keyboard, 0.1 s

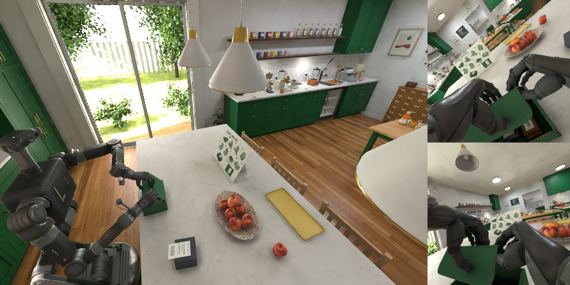R -414 861 808, -4 37 93, 83 -50 24, 4, tips 11 35 124, 20 53 124, 8 55 124, -12 57 122, -27 52 109. L -449 863 846, 14 99 4, -93 15 -34, 46, tips 14 -16 124, 21 -77 125, 4 -77 126, -12 -77 122, -27 -79 109. Base. Camera 1042, -1 53 85, 100 1 0

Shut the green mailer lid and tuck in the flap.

R> z4 thumb 0 -2 0 index 0 2 0 middle 0 2 0 ring 0 2 0 little 0 2 0 L> x15
